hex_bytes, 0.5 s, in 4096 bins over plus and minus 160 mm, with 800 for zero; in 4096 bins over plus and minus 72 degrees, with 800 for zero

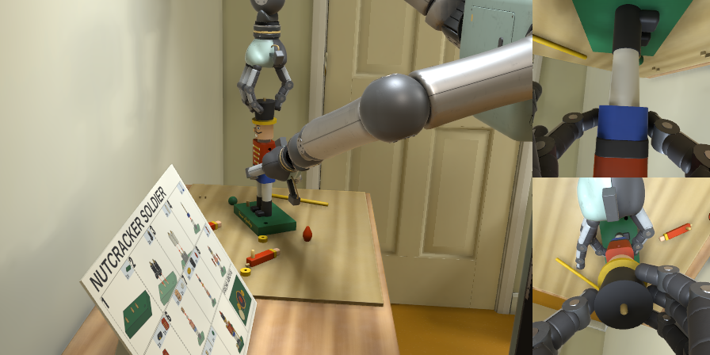R 3 295 1383, 0 100 0, -93 -1 -37, 41, tips 0 -29 145, 23 22 146, 0 30 147, -23 22 146. L 6 461 1380, -35 50 79, -92 0 -40, 33, tips 0 27 144, 23 -79 145, 0 -24 146, -23 -79 145. Base. Camera 590, 1 32 95, 100 -2 0

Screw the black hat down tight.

7FC7FE7F58047FDAC5A8A80078B81A80081E80080088B818800820804800800800800800800DA6800800800800800800800800800800800800800800800
